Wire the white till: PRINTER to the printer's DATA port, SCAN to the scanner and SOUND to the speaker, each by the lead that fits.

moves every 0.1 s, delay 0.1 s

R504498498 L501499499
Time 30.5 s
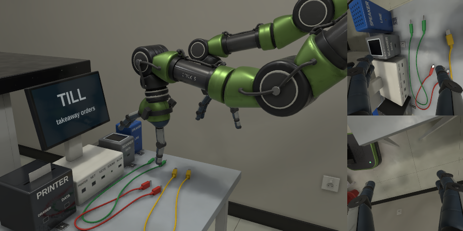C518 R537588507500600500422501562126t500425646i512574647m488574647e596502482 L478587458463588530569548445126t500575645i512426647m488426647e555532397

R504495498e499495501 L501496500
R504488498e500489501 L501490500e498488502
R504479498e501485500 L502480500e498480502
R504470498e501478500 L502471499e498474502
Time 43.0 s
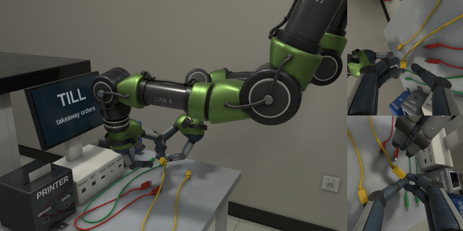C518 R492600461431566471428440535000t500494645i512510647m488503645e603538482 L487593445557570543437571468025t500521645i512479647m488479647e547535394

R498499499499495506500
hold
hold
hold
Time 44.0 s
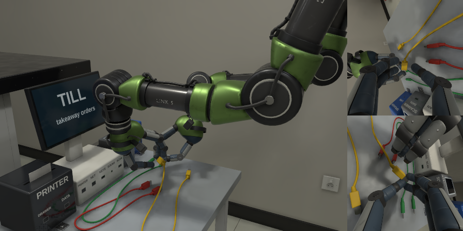C518 R491600461429562467430437532000t500494645i512510647m488503645e604538482 L489595447557569545437571469025t500521645i512479647m488479647e548535394

L509512513
L507508509
hold
hold
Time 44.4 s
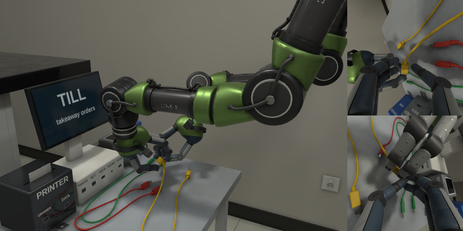C518 R491600461429562467430437532000t500494645i512510647m488503645e604538482 L491598451557568546437572470025t500521645i512479647m488479647e548536394

hold
hold
Ri500487494 Lt500495500i500506500m500506500
hold
Lt500495500i500506500m500506500
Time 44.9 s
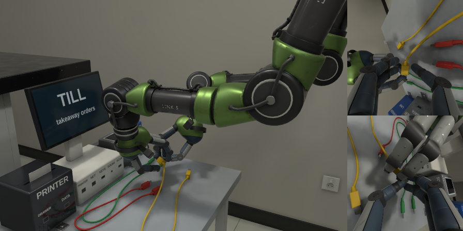C518 R491600461429562467430437532000t500494645i512510647m488503645e604538482 L492599451557568546437572470023t500520645i512480647m488480647e549536394

Lt500495500i500506500m500506500
Lt500495500i500506500m500506500
Lt500500499i500506500m500501500
Lt500501500i500506500m500501499
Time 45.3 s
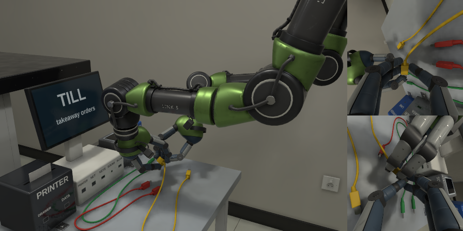C518 R491600461429562467430437532000t500494645i512510647m488503645e604538482 L492599451557568546437572470011t500515646i512488647m488486648e549536394

Lt500495499i500503499m500506498
Lt500488496i500505497m500510496
Lt500482493i500508495m500514495
Lt500484493i500510495
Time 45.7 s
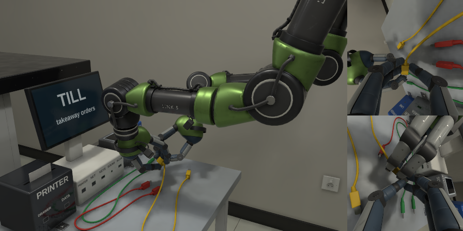C518 R491600461429562467430437532000t500494645i512510647m488503645e604538482 L492599451557568546437572470009t500515646i512490647m488486647e549536394

Li500511495
hold
Lm500514494
hold
Lt500484493i500512495m500515494
Rt500505498i500489495m500498499
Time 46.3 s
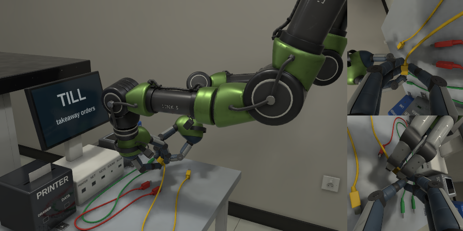C518 R491600461429562467430437532000t500494645i512510647m488503645e604538482 L492599451557568546437572470008t500514645i512490647m488486647e549536394

Rt500502500i500496499m500499500
Rt500499500i500501500m500501500
Rt500498500i500502500m500502500
Rt500497500i500503500m500504500
Rt500496499i500504499m500505500
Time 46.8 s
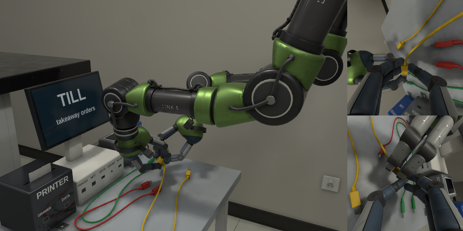C518 R491600461429562467430437532000t500491646i512512648m488504645e604538482 L492599451557568546437572470008t500514645i512490647m488487647e549536394

Rt500491499i500507499m500509501
Rt500493500i500504500m500508502
Ri500501500m500507502
Rm500504501
